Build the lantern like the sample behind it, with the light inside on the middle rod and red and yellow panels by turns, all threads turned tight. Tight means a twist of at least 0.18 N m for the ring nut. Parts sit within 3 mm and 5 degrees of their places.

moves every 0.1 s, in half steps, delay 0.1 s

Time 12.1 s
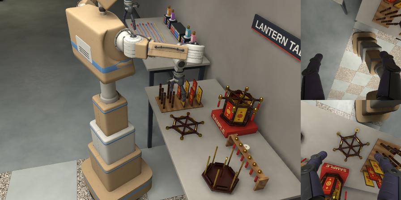C538 R547727553504600500453502588107t500438646i500562647e552632509 L464664682500600500559500419126t500575646i500426647e412589693

R534502389501536487500t500506500i500489500e467494399
R533502393501536487500t500506500i500488500
R533502395502536489500t500507500i500489500
R535502393500538488500t500507500i500489500
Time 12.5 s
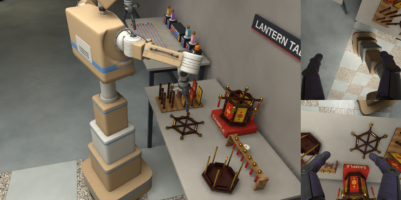C538 R555728530512599500477503597086t500446646i500548647e545631487 L464664682500600500559500419126t500575646i500426647e412589693

R534502391500538488500t500508500i500495500
R533502393501536487500t500508500i500496500
R533502395501536487500t500508500
R533504395500536488500t500499500i500494499
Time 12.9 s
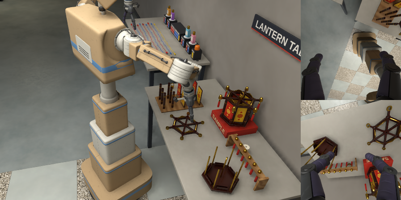C538 R563729507519598496505503600069t500455646i500541647e532632469 L464664682500600500559500419126t500575646i500426647e412589693

R532506399500536488500t500511499i500478496
R530518408501538487500t500505499i500493499
R525532423501538487500t500518498i500483497
R518550441498536488500t500498500i500512502
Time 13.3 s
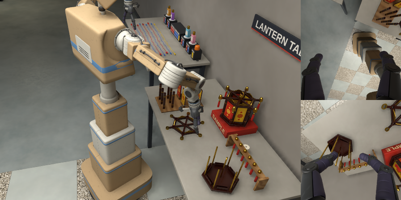C538 R570733487525596491531500595048t500463645i500527645e523631461 L464664682500600500559500419126t500575646i500426647e412589693

R510562461496534489500
R504562479496528491500
R499548494499520494500
R496526501499510496500
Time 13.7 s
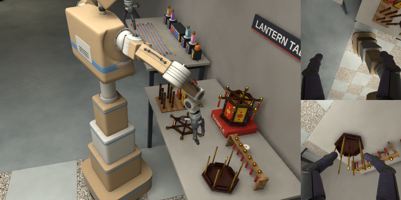C538 R572745479529594483551500586060t500461646i500537647e528634465 L465664682500600500559500419126t500575646i500426647e412589693

R496508501500504498500
hold
hold
hold
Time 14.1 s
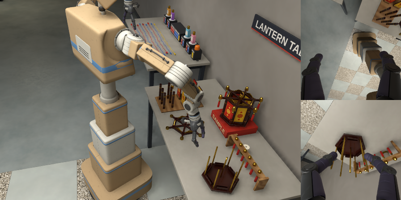C538 R572748479529594482554500584061t500461646i500539647e530635467 L464664682500600500559500419126t500575646i500426647e412589693

hold
R496496503
R497496505
hold
hold
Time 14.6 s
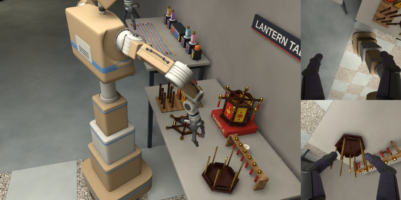C538 R572748479529594482554500584061t500461646i500539647e530635467 L464664682500600500559500419126t500575646i500426647e412589693

hold
B499499501
B498496505
B495491510
B492485516
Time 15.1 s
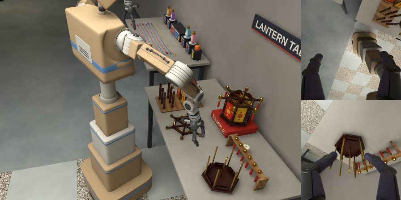C538 R573747479529594482554500584061t500461646i500539647e531635467 L464664682500600500559500420126t500575646i500426647e412589692

B489480521
B487475526
B485471531
B483466536
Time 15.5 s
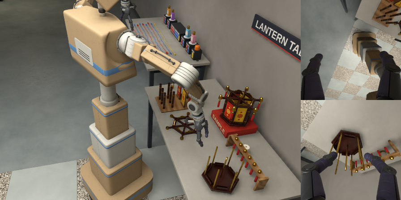C538 R579747479530594483549500587061t500461646i500539647e538635464 L459664674500600500564500423126t500575646i500426647e406589682

B481463539
B479459543
B478456547
B477453550
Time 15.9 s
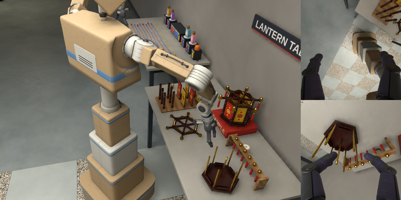C538 R592747479532594487539500592061t500461646i500539647e553635460 L450664660500600500572500431126t500575646i500426647e397589661

B476451552
B475450552
B475449554
B474448556
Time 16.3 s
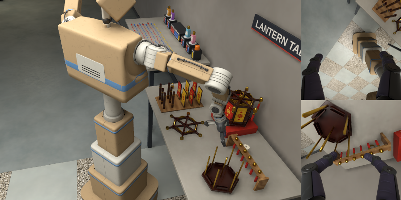C538 R609748481533594492525500597061t500461646i500539647e573635457 L442664639500600500582500442126t500575646i500426647e389589633

B474448555
B474447555
R497496496 B476449553
B476450552
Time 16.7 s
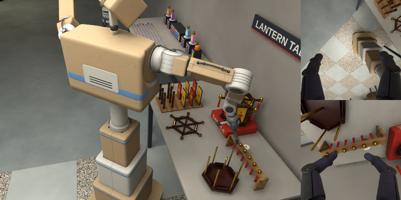C538 R626748486534594497509500600061t500461646i500539647e594635457 L437664616500600500590500456126t500575646i500426647e385589602

B477455548
B478457546
B480460543
B482463539
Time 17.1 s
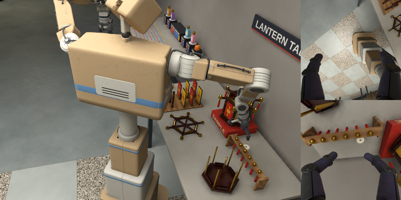C538 R641747494534594502494500600061t500461646i500539647e614635460 L435664594500600500595500469126t500575646i500426647e386589573

B483467535
B485471530
B487476526
B490481521
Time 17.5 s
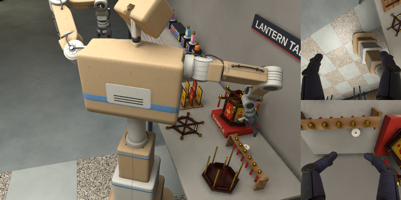C538 R652748500534594506484500599061t500461646i500539647e628635463 L436664579500600500598500479126t500575646i500426647e389589552

B492486516
B495490510
hold
hold
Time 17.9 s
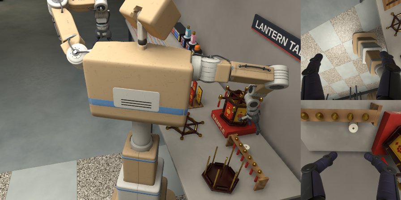C538 R656747503533594507479500598061t500461646i500539647e634635466 L436664571500600500599500484126t500575646i500426647e391589543

hold
hold
hold
hold
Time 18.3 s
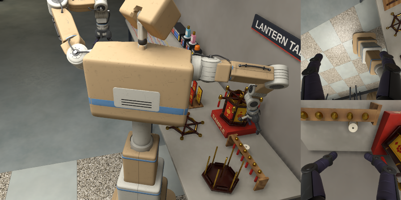C538 R656747504533594507479500598061t500461646i500539647e634635465 L436664572500600500599500484126t500575646i500426647e392589542

hold
hold
hold
R499514504
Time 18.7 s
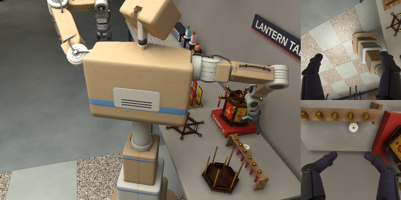C538 R656747503533594507479500598061t500461646i500539647e634635465 L437664571500600500599500484126t500575646i500426647e392589543

R500536510500498500500
R500562512
R503578514500496500500e486558558
R499590506e478572550
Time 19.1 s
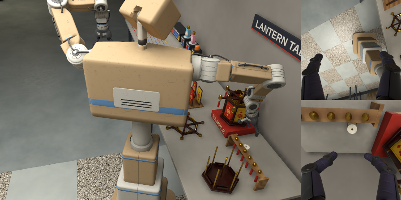C538 R657755505533594507479500598061t500461646i500539647e634639473 L436664571500600500599500484126t500575646i500426647e392589543

R496594499e469580547
R495594497
R498592498
R498580498
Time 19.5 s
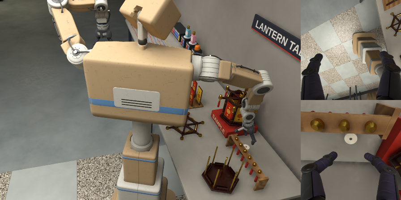C538 R657775506533594508477500597061t500461646i500539647e628655483 L437664571500600500599500484126t500575646i500426647e392589542

R498564498
R498548498
R497534496
R498516498
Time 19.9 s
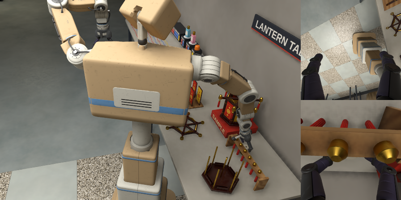C538 R657790506533594508477500597061t500461646i500539647e617672487 L437664571500600500599500484126t500575646i500426647e392589542

hold
hold
hold
hold
hold
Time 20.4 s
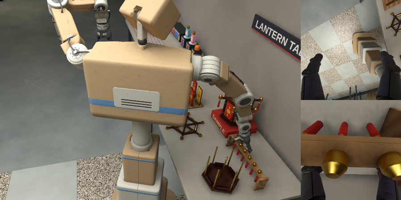C538 R657793506533594508477500597061t500461646i500539647e614675487 L437664571500600500599500484126t500575646i500426647e392589543

R500494498
hold
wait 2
R497496496501500494500
R497496496502500489500
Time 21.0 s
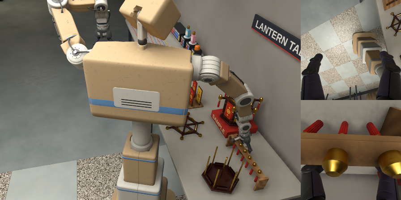C538 R657793506533594508477500597061t500461646i500539647e614675487 L437664571500600500599500484126t500575646i500426647e392589543

R495494497503500487500
R498494498504500489500
hold
R496496499
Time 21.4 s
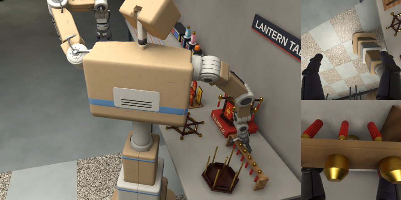C538 R657792506540591510477500597061t500461646i500539647e615675486 L436664571500600500599500484126t500575646i500426647e392589543

R498496498500500498500
Rt500505500i500495500
hold
Rt500505500i500495500
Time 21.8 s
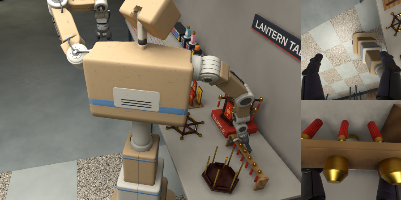C538 R657792506541590510477500597060t500462646i500538647e615675486 L437664571500600500599500484126t500575646i500426647e392589543

Rt500504500i500495500
Rt500504500i500495500
Rt500504500i500495500
Rt500504500i500495500
